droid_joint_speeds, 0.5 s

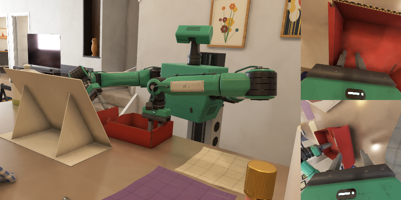R joints 81 46 -73 97 -60 76 -145, 577 -123 993, -17 66 -73, 18 -71 -68, 59. L joints 105 41 -103 117 98 -82 88, 496 149 935, 1 0 -100, 23 -97 0, 29. Torso joints 552. Base. Camera 1220 814 1286, -70 -68 -20, -70 71 6

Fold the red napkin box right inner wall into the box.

[-0.12, -0.01, 0.08, 0.00, 0.13, -0.12, -0.08, 0.43, 0.00, 0.00, 0.00, 0.00, 0.00, 0.00, 0.00, 0.73, 0.000, 0.000, 0.000, 0.000]
